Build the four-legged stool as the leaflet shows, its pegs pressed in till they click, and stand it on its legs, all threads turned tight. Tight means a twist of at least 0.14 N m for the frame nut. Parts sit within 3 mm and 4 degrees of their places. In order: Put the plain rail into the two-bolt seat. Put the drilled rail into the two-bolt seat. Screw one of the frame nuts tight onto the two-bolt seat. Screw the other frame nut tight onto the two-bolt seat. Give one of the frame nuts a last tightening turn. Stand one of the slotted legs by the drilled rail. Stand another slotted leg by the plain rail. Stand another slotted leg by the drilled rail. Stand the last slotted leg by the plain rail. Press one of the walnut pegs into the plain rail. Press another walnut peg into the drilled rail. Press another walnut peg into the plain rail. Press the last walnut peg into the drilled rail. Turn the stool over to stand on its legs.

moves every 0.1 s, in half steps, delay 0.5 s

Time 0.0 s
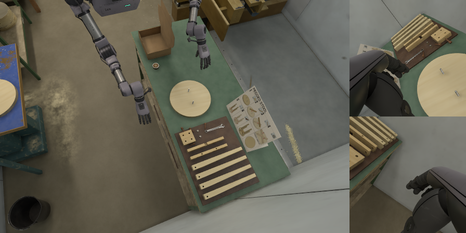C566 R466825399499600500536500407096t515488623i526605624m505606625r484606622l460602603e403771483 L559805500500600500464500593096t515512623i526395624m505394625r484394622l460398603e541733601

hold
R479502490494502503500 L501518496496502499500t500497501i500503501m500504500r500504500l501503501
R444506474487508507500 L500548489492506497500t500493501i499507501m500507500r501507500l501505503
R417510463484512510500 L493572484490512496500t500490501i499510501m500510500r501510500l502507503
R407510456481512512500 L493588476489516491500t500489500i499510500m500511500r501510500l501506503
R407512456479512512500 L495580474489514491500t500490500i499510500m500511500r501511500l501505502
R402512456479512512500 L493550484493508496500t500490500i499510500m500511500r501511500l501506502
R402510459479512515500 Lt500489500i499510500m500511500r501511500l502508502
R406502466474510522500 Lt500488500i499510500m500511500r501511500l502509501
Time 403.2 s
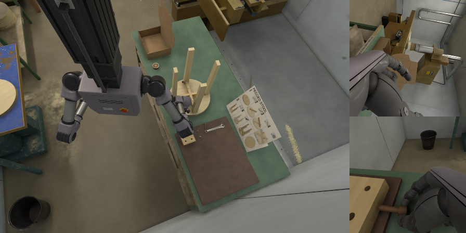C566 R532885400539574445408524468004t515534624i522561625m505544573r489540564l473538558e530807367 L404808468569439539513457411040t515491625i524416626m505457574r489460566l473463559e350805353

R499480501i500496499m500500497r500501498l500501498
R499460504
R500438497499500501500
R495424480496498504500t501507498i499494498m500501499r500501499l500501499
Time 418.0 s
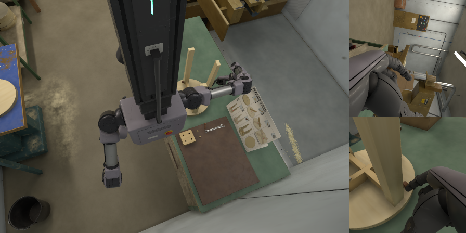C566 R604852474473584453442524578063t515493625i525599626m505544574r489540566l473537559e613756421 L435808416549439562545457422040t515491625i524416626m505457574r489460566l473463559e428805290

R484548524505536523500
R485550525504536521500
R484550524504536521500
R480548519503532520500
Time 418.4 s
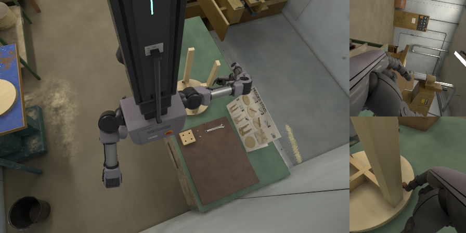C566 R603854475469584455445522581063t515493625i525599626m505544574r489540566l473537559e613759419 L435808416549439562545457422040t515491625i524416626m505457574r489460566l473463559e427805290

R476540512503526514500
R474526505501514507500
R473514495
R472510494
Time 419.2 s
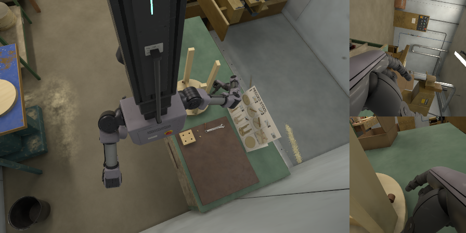C566 R594872484432571482483508598063t515493625i525599626m505544574r489540566l473537559e605788412 L435808416549439562545457422040t515491625i524416626m505457574r489460566l473463559e427805290

hold
hold
hold
hold
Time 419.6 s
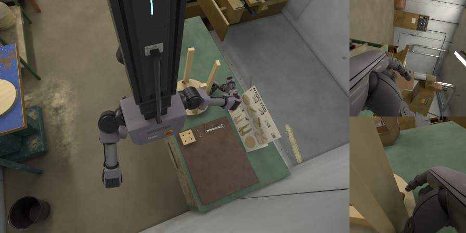C566 R586874483432571483483507598063t515493625i525599626m505544574r489540566l473537559e606788409 L435808416549439562545457422040t515491625i524416626m505457574r489460566l473463559e427805290

R497502500500502500500t501503500i500496500
R496502499t500506500i499493500
R494502497t500504500i499490500
Rt500497500i499490500
R500500497t500502500i500497500
R500500494t501518501i499487501m500500498r500500498l500500499
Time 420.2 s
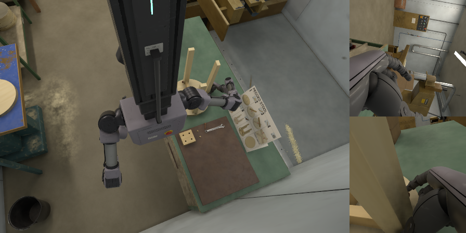C566 R584875482432571483483507598063t515493625i525599626m505544574r489540566l473537559e606788408 L435808416549439562545457422040t515491625i524416626m505457574r489460566l473463559e427805290

R500502494t502535500i498473499m500500497r500500497l500500497
R500502494t502539496i497460494m500500497r500500497
R500500494m500500497r500500497l500500497
R501500496t502535493i497463491m500500497r500500497l500500498
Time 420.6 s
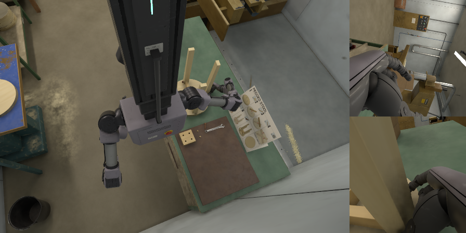C566 R584875482431571483484507598056t515497625i525592626m505544574r489540566l473537559e606788408 L435808416549439562545457422040t515491625i524416626m505457574r489460566l473463559e427805290

R501500496t503535493i497463491m500500497r500500497l500500498
R501500496t504539490i497464489m500500497r500500497l500501498
R501500499t504540489i497465488m500500497r500501497l500501498
R503500497t504539488i497464487m500500497r500501497l500501498
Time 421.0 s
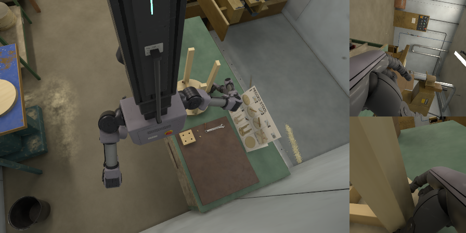C566 R584875481431571483484508598043t515507626i524586626m505544571r489540563l473537557e606787407 L435808416549439562545457422040t515491625i524416626m505457574r489460566l473463559e427805290

R501500496t504538489m500500497l500501498
R501500496m500501498r500501498
Rt504536490i497465488m500501498r500501499l500501499
Rt503534491i497467489r500501499l500501499
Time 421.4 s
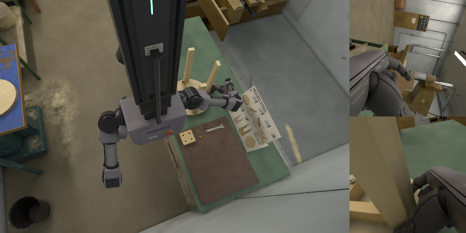C566 R584875480431571483484508598032t514513625i523577626m505544567r489540560l473538554e607786407 L435808416549439562545457422040t515491625i524416626m505457574r489460566l473463559e427805290

Rt503531492i497469491r500501499
Rt503529493i498470492
Rt503528493i498471492
Rt503528494i498472492
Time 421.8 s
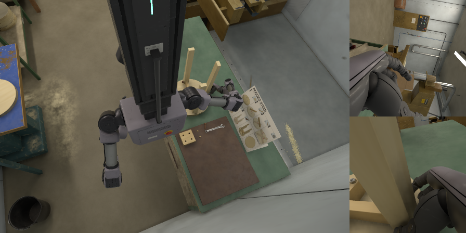C566 R584875479431571483484508598032t514514625i523578626m505544564r488541557l473539552e607786406 L435808416549439562545457422040t515491625i524416626m505457574r489460566l473463559e427805290

hold
Rt503529494i498471492
Rt503530493i498470491
Ri498469491
Rt503531493
Rt503532492i497468490
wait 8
Rt503531492
hold
hold
hold
hold
hold
hold
hold
R501500501
R501500504
R500498506
R500498506t502532492
Rt503533492
Rt503534492
hold
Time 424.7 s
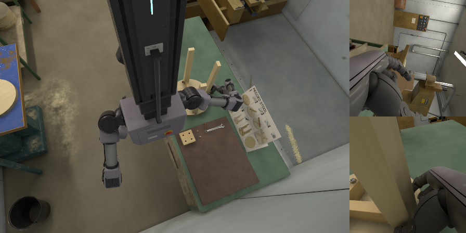C566 R584875479431571483484508598032t514514624i523578626m505545563r488543555l472540551e607786406 L435808416549439562545457422040t515491625i524416626m505457574r489460566l473463559e427805290

hold
hold
hold
Rt502533492
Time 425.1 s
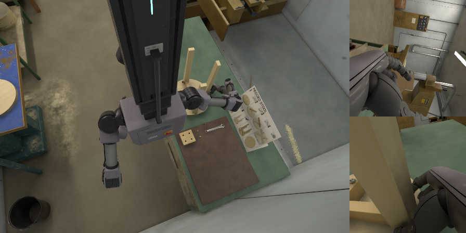C566 R584875480431571483484508598033t514513624i523577625m505545563r488543555l472540551e607787407 L435808416549439562545457422040t515491625i524416626m505457574r489460566l473463559e427805290

hold
hold
hold
hold
hold
Ri498470491
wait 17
Rt501525495i498477494
Rt500509499i499492499
Rt500499500i500501500
hold
Ri500501500
Rt500501500i500501500
Rt500498500i500503500
Rt501495500i501506500m500499503r500499503l500499502
Rt501496500i500504500m500499506r500499505l501498505
Rt501499500r500499505l501498506
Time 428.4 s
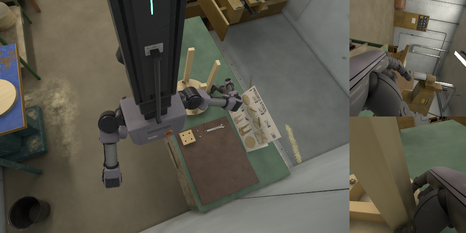C566 R584875480432571483484508598036t513511624i523579625m505545563r488543555l472540551e607787407 L435808416549439562545457422040t515491625i524416626m505457574r489460566l473463559e427805290

R503500500t501502500m500500506r500499505l500499505
R521494505m500500506r500499505l500500504
R541486508r500499505
R552484508t500501500m500500503
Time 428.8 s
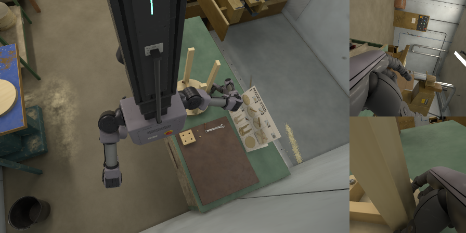C566 R584875480431571483484507598041t514508624i524583626m505544564r488542557l472539552e607787407 L435808416549439562545457422040t515491625i524416626m505457574r489460566l473463559e427805290

R549486508
R530492505500498500500
hold
hold
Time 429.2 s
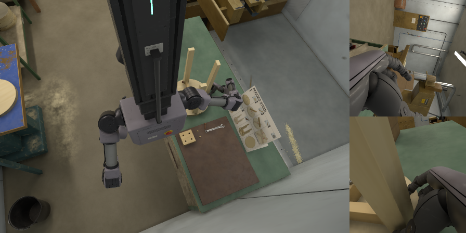C566 R587874481431571483484507598040t515509624i524584626m505544572r489541564l473538558e607787408 L435808416549439562545457422040t515491625i524416626m505457574r489460566l473463559e427805290

R523488506495494477500i500498500
R548478509488486456500t500504500i499494500
R565478498485480447500t500508500i499491500
R568488476484478449500t500510500i499490500
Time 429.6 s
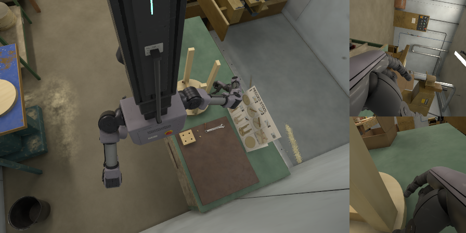C566 R595872482432571483483507598040t515509624i524584626m505544574r489540566l473538559e606786411 L435808416549439562545457422040t515491625i524416626m505457574r489460566l473463559e427805290

R571496461485476450500t500509500i499489500
R570498463485476453500t500508500i500495500
R543498478491486470500t500503500
Rt500507499i499490498m500500499r500500499
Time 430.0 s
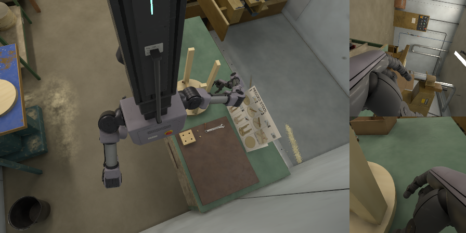C566 R603869483450583474479517596036t515511624i523580626m505544574r489540566l473538559e609780412 L435808416549439562545457422040t515491625i524416626m505457574r489460566l473463559e427805290

R500500497t500499500i500499500m500500501r500499500
Rt500502500i500500501m500500501
Rt501508499i500494499m500500499r500500499
Rt500500501i500501500m500500499r500501500
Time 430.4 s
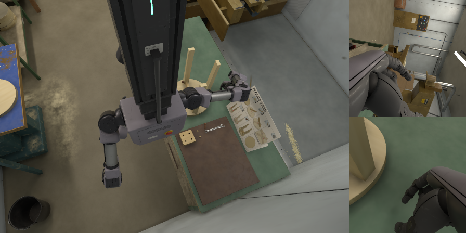C566 R619869475486590459473536589020t515522624i522569626m505544574r489540566l473538559e613767414 L435808416549439562545457422040t515491625i524416626m505457574r489460566l473463559e427805290

R500494500t500500501r500500501e500496500 L500494500e500494500
R500484500m500500501r500500501e500486500 L500484500e500484500
R501472501t500499500e500474500 L500472500e500472500
R500462500e500460503 L500462500e500464500
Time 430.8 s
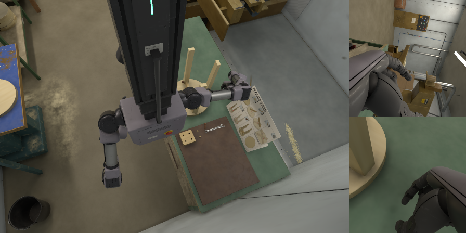C566 R620869474488590459473537589017t515524624i522567626m505544575r489540566l473538559e614764414 L435808416549439562545457422040t515491625i524416626m505457574r489460566l473463559e427805290

R500452500e501442507 L500452500e499458499
R501450499e501440510 L500452500e497458497
R500452500e501444507 L500452500e499456499
R499456499e500454503 L500458500e500458500
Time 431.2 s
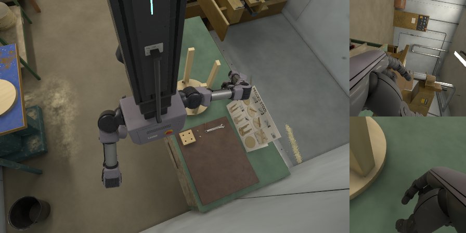C566 R620866474488590459473537589015t515525625i522567625m505544574r489540566l473538559e614763414 L435806416549439562545457422040t515491625i524416626m505457574r489460566l473463559e427803290

R499460499e500462497 L500462500e501460501
R500460500e500462497 L500460500e501458501
R500458500e500460500 L500458500e500458500
R500458500e500458500 L500458500e500460500
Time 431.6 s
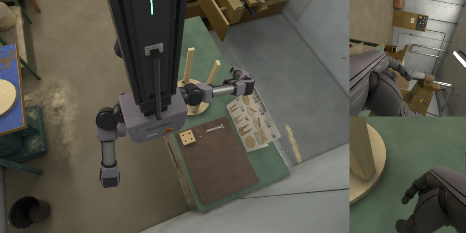C566 R620856474488590459473537589016t515525625i522568625m505544574r489540566l473538559e614751416 L435795416549439562545457422040t515491625i524416626m505457574r489460566l473463559e427794289

R500458500e500458500 L500458500e500460500
R500460500e500462500 L500460500e500460500
R500462500e500464500 L500462500e500460500
R500462500e500464497 L500462500e500460500
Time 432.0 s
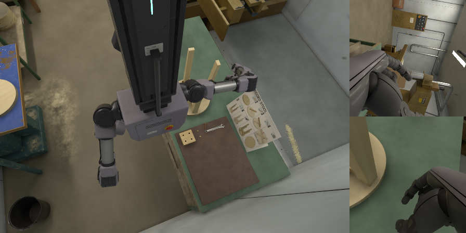C566 R620846474488590459473537589016t515525625i522568625m505544574r489540566l473538559e614742416 L435786416549439562545457422040t515491625i524416626m505457574r489460566l473463559e427785289

R500458500e500456500 L500458500e500458500
R500458500e500456503 L500458500e500458500
R500460500e500462500 L500460500e501460501
R499466499e500472494 L500466500e501462501
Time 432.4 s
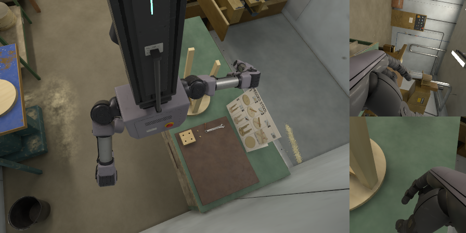C566 R620837474488590459473537589016t515525625i522568625m505544574r489540566l473538559e614732416 L435777416549439562545457422040t515491625i524416626m505457574r489460566l473463559e427775289

R500470500e499484487 L500470500e506462503
R500480500e497494489 L500482500e506474503
hold
hold
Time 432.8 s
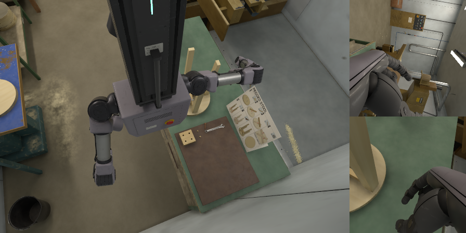C566 R620828475489590459473537589016t515525625i522568625m505544574r489540566l473538559e614723416 L435768416549439562545457422040t515491625i524416626m505457574r489460566l473463559e427766289

L500498500
hold
hold
R479526467498486507500
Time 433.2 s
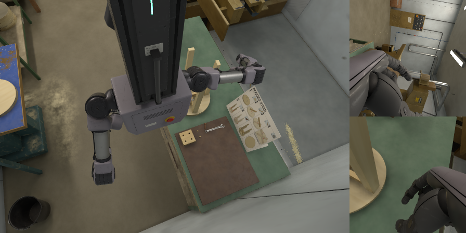C566 R620823474488590458473537589016t515525625i522568625m505544574r489540566l473538559e614719414 L435763416549439562545457422040t515491625i524416626m505457574r489460566l473463559e428759290

R460552433497472514500
R452562419498468516500
R453558423498468516500
R453558420498468516500
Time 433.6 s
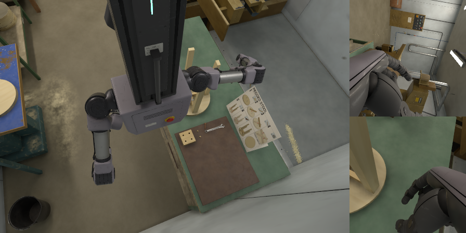C566 R620823474488590459473537589016t515525625i522568625m505544574r489540566l473538559e614719414 L435763416549439562545457422040t515491625i524416626m505457574r489460566l473463559e427759290

R452556419501470516500
R453554417501470516500
R453554417503468517500
R452552419503470517500
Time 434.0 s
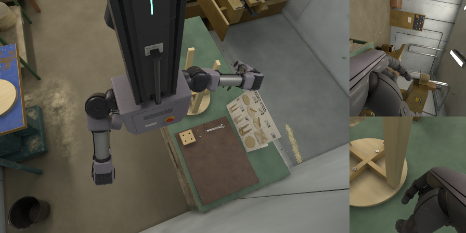C566 R612833461489589455453535581016t515525625i522568625m505544574r489540566l473538559e613725409 L435763416549439562545457422040t515491625i524416626m505457574r489460566l473463559e427759290

R453552417504470516500
R452550419504470516500
R450550417504470516500
R449550419504470516500
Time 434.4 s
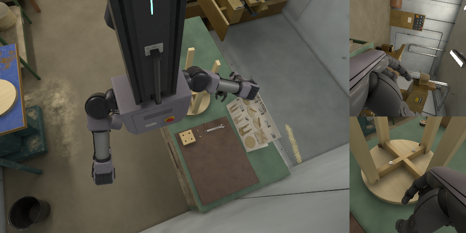C566 R601846442489588453431527567016t515525625i522568625m505544574r489540566l473538559e610736400 L435763416549439562545457422040t515491625i524416626m505457574r489460566l473463559e428759290

R449550424504472513500
R460556447503480509500
R479558473501488504500
R492536491
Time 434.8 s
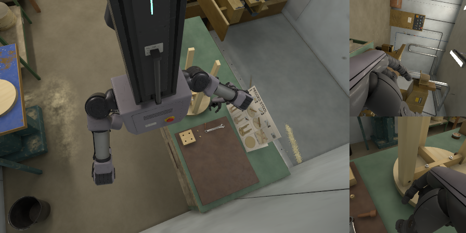C566 R590857424489588454414515550016t515525625i522568625m505544574r489540566l473538559e605747391 L435763416549439562545457422040t515491625i524416626m505457574r489460566l473463559e428759290

R497512497
R501500499500500500500
hold
R501500501
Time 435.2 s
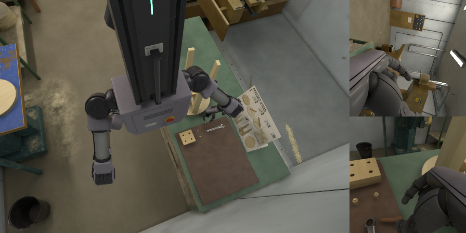C566 R581870410489588454406506534016t515525625i522568625m505544574r489540566l473538559e595759384 L435763416549439562545457422040t515491625i524416626m505457574r489460566l473463559e428759290

hold
hold
R499520501500494500500
R497538503499490499500
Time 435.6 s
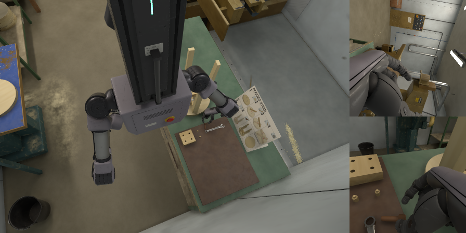C566 R580873409489588454406505533016t515525625i522568625m505544574r489540566l473538559e590764385 L435763416549439562545457422040t515491625i524416626m505457574r489460566l473463559e427759290

R494540506
R500530503
R501516499
hold
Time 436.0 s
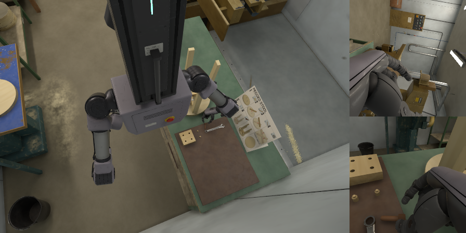C566 R581873409490588454405506532016t515525625i522568625m505544574r489540566l473538559e590764386 L435763416549439562545457422040t515491625i524416626m505457574r489460566l473463559e427759290

hold
hold
hold
hold
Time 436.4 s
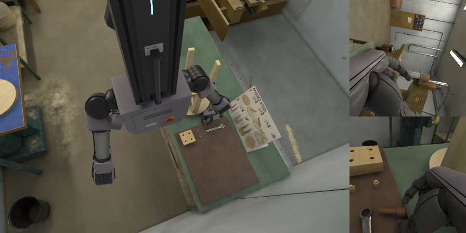C566 R580881410491588453404506529016t515525625i522568625m505544574r489540566l473538559e582771394 L435763416549439562545457422040t515491625i524416626m505457574r489460566l473463559e428759290

Rt500505500i500497500
Rt500506500i500496500
Rt500506500i500495500
Rt500505500i500495500
Rt500505500i500495500
Rt500505500i500495500
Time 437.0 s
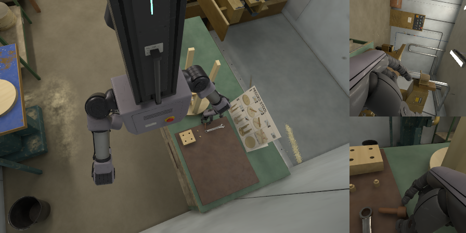C566 R580881409492588453404506528016t515525625i522568625m505544574r489540566l473538559e581771394 L435763416549439562545457422040t515491625i524416626m505457574r489460566l473463559e427759290

Rt500503499i500497499
R500502500t501508497i499492497m500500498r500500498l500500499
Rt502513495i499487495m500500497r500500497l500500497
Rt502514495i499487495m500500497
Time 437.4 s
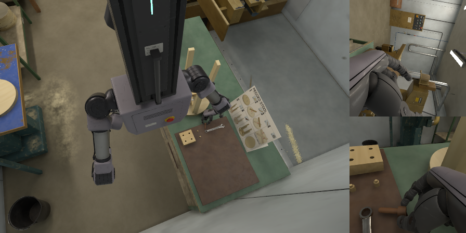C566 R580881409492588453404506528006t515532625i522562626m505544574r489540566l473538559e581771394 L435763416549439562545457422040t515491625i524416626m505457574r489460566l473463559e427759290

Rt502514496i499486495m500500497r500500497
Rm500500497r500500497l500500498
Rt503513496m500500497l500500498
Rm500500497r500500497l500500498
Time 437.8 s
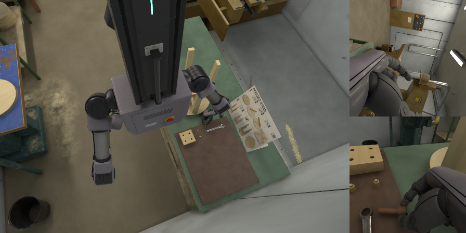C566 R580881409492588453404506528004t515533624i522561625m505544573r489540565l473538559e581771395 L435763416549439562545457422040t515491625i524416626m505457574r489460566l473463559e427759290

Rm500500497l500501498
R501482501
R501450501m500500497r500501498l500501498
R507432502500506500500
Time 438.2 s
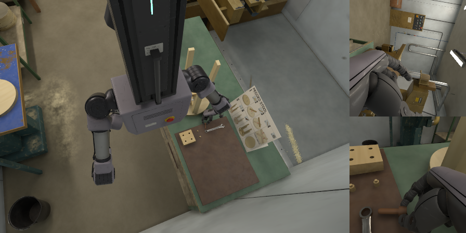C566 R580881409492588453404506528003t514534624i522560625m505544569r489540561l473538555e581771395 L435763416549439562545457422040t515491625i524416626m505457574r489460566l473463559e427759290

R513438510497518497500
R517452523494534494500t504514496m500501498r500501499l500501499
R516478537493550493500
R515494550492560491500
R511500554492562491500r500501499
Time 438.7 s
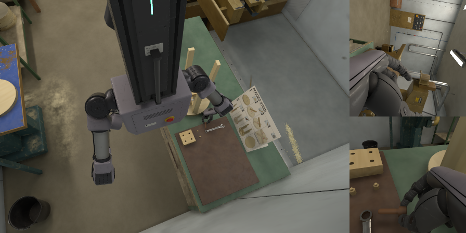C566 R580876410492588453404507528003t514534624i522560625m505544566r489540558l473539553e587767389 L435762416549439562545457422040t515491625i524416626m505457574r489460566l473463559e427759290

R509502555493564493500
R509502558492564494500
R508504557493564496500
R505506554494564497500
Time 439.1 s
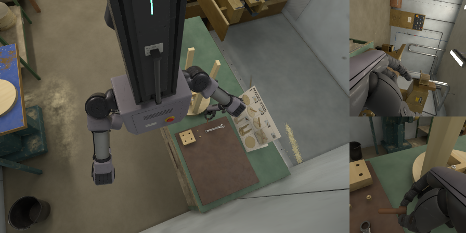C566 R583866415485587453414512550003t514534624i522560625m505545563r488542557l472540551e598756384 L435763416549439562545457422040t515491625i524416626m505457574r489460566l473463559e427759290

R495510547496562499500
R477520542499560504500
R466530528500548506500
R467536509501526501500
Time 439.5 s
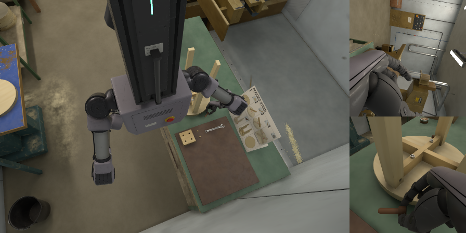C566 R585866426470585457443520580003t514534624i522560625m505545563r488543556l472540551e599754386 L435763416549439562545457422040t515491625i524416626m505457574r489460566l473463559e427759290

R475532500
hold
R499504499500500500500
R501500499
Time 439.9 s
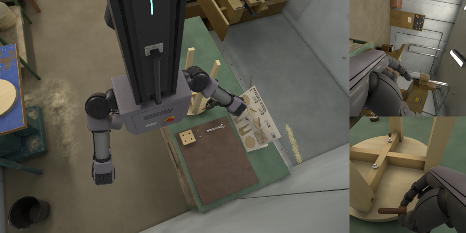C566 R584868438453584471486525596003t514534624i522560625m505545563r488543556l472540551e598756384 L435763416549439562545457422040t515491625i524416626m505457574r489460566l473463559e427759290

hold
hold
R496500499500500497500
R494500497
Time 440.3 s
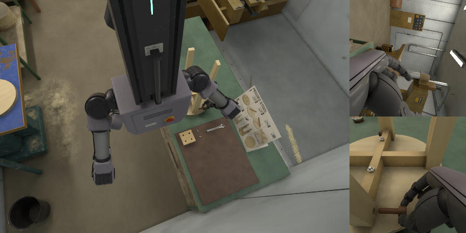C566 R577874440448583480502524597003t514534624i522560625m505545563r488543556l472540551e592762382 L435762416549439562545457422040t515491625i524416626m505457574r489460566l473463559e428759290

R493502496501502496500
hold
R496500499
hold
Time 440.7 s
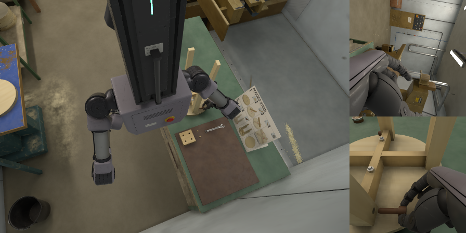C566 R577874440448583480502524597003t514534624i522560625m505545563r488543556l472540551e592762382 L435763416549439562545457422040t515491625i524416626m505457574r489460566l473463559e427759290

hold
R497500500500500497500
R496500501
R494500500
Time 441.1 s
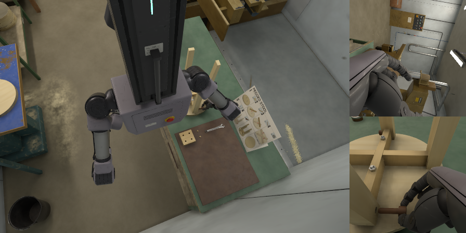C566 R576875440449584481504524597003t514534624i522560625m505545563r488543556l472540551e592762380 L435763416549439562545457422040t515491625i524416626m505457574r489460566l473463559e427759290

R493500498
R492500497
R492500497
R496500499
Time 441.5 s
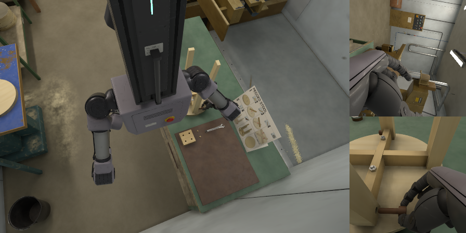C566 R576875440450585481504524597003t514534624i522560625m505545563r488543556l472540551e591762379 L435763416549439562545457422040t515491625i524416626m505457574r489460566l473463559e427759290

hold
hold
R496500499
R489500497
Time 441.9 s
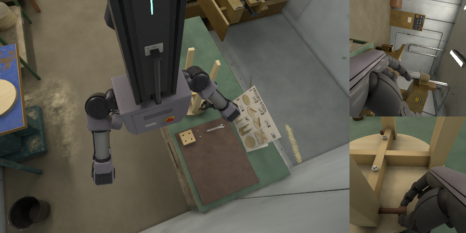C566 R574875440451585481504524597003t514534624i522560625m505545563r488543556l472540551e591762378 L435763416549439562545457422040t515491625i524416626m505457574r489460566l473463559e427759290

R487500496
R490500498
R494500500t505513495i499485494
hold
hold
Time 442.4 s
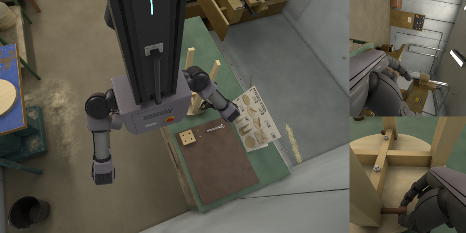C566 R573875439451585481504524597003t514534624i522560625m505545563r488543556l472540551e590762377 L435763416549439562545457422040t515491625i524416626m505457574r489460566l473463559e427759290

hold
R496500499t503511497i499489496
R493500498t501504499i500496499
R496498499t500499500i500501500
